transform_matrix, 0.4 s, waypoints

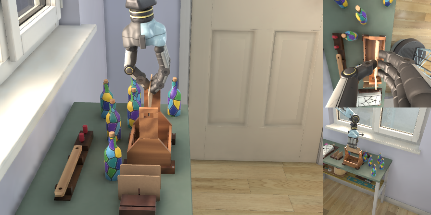R 694 -206 225, -10 -7 -99, -99 -1 10, 0, tips 0 -11 175, 30 10 178, 0 10 178, -30 10 178. Base. Camera 605 906 670, 5 -90 -42, -100 -5 1
matrix: 0.022 -0.995 -0.101 0.694 -0.997 -0.015 -0.070 -0.206 0.068 0.103 -0.992 0.225; gripper: 0.000; thumb: 0.000 -0.011 0.175; index: 0.030 0.010 0.178; middle: 0.000 0.010 0.178; ring: -0.030 0.010 0.178
base: 0.000 0.000 0.000

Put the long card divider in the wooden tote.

matrix: 0.022 -0.995 -0.099 0.693 -0.997 -0.015 -0.070 -0.205 0.068 0.100 -0.993 0.137; thumb: 0.000 0.002 0.169; index: 0.030 0.004 0.175; middle: 0.000 0.003 0.175; ring: -0.030 0.003 0.175
